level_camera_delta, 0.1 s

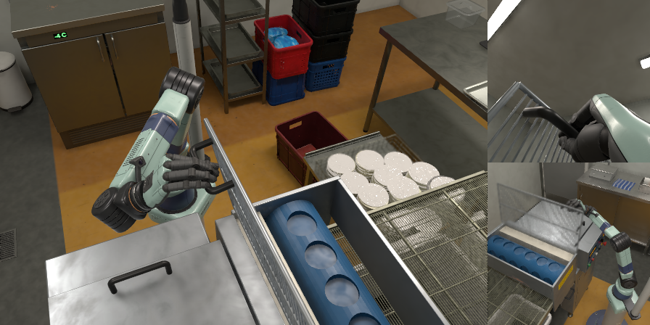R -63 586 531, 100 0 3, 0 -99 -13, 0, tips 16 43 124, 21 50 126, 7 45 124, -12 57 121, -27 62 109. Camera 2005, 0 73 69, 100 1 0

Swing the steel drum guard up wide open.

R494501500500500501500t500498500i500502500m501502500r500502500l500503500
